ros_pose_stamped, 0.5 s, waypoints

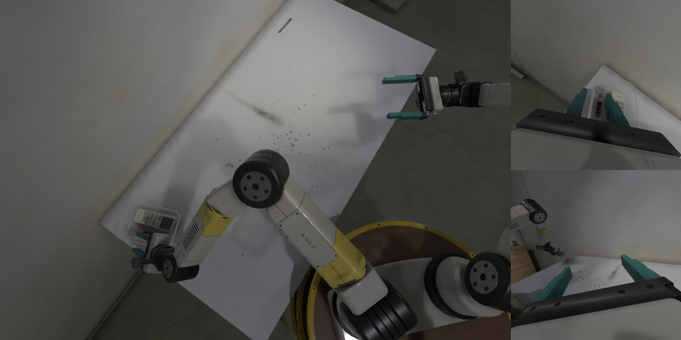R 647 -108 265, 19 98 -7, 98 -18 8, 110. L 383 754 80, 43 63 -65, 89 -40 20, 40. Camera 213 405 1071, 33 -7 -94, -19 -98 0
right_pose: {position: {x: 0.6471, y: -0.1085, z: 0.2648}, orientation: {x: -0.546, y: -0.487, z: -0.542, w: 0.413}}
right_gripper: {position: 0.1100}
left_pose: {position: {x: 0.3827, y: 0.7543, z: 0.0796}, orientation: {x: -0.741, y: -0.527, z: -0.390, w: 0.144}}
left_gripper: {position: 0.0400}

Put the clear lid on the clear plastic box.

right_pose: {position: {x: 0.6471, y: -0.1085, z: 0.2649}, orientation: {x: -0.545, y: -0.487, z: -0.543, w: 0.413}}
left_pose: {position: {x: 0.3822, y: 0.7539, z: 0.0555}, orientation: {x: -0.740, y: -0.529, z: -0.389, w: 0.146}}
